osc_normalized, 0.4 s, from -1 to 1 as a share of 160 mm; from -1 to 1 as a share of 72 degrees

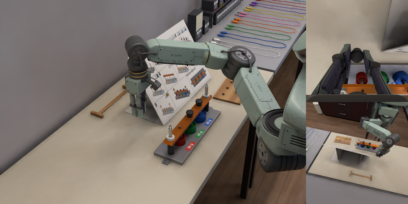R 733 -35 983, 1 0 -100, 0 -100 0, 25. Base. Camera 109 853 1756, 44 -70 -56, -86 -51 -4

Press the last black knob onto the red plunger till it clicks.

[-0.559, -0.039, 0.168, 0.000, 0.000, 0.000, 1.00, 0.000, 0.000, 0.000]
